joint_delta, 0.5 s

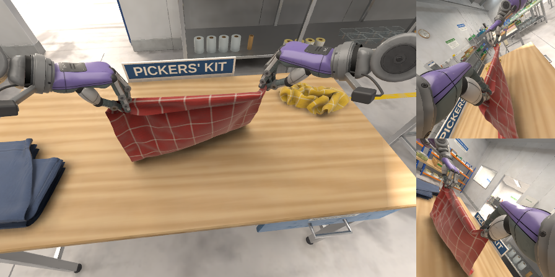R joints 77 74 -64 115 99 -27 -20, 492 -180 1097, 31 35 -89, 59 66 46, 0, tips 15 45 124, 22 56 127, 5 44 122, -12 47 122. L joints 85 67 -71 108 112 -43 -38, 473 158 1073, 14 -28 -95, -41 86 -31, 0, tips 12 -42 123, 22 -50 126, 2 -51 127, -12 -47 122. Torso joints 496. Base. Head -5 52. Camera 124 -6 1382, 61 -5 -79, -9 -100 0

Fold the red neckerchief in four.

R557435528417502434520500t505536478i496472487m499496497 L561458510431491493561500t509466481i497524488m503515491r500499500 T501 E499500
